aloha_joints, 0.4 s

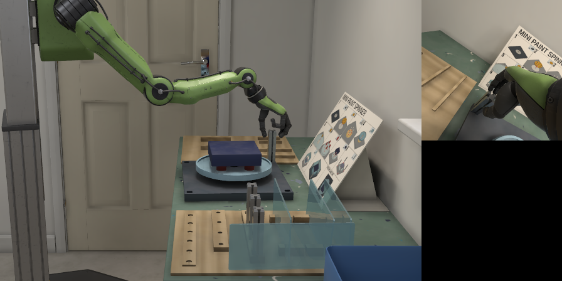R joints 39 6 63 -65 13, 697 -226 128, 2 5 -100, 97 -25 0, 40, tips 15 19 125, 23 74 126, 7 74 125, -10 40 66. Torso joints 770. Base. Camera -84 -1987 627, 29 92 -27, 95 -30 1
[0.682, 0.111, 1.101, -1.139, 0.224, 0.42, 0.015, 0.019, 0.125, 0.023, 0.074, 0.126, 0.007, 0.074, 0.125, -0.010, 0.040, 0.066, 0.770, 0.000, 0.000, 0.000]

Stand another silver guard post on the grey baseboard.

[0.693, 0.113, 1.156, -1.204, 0.222, 0.42, 0.015, 0.019, 0.125, 0.023, 0.074, 0.125, 0.007, 0.074, 0.125, -0.010, 0.040, 0.066, 0.770, 0.000, 0.000, 0.000]
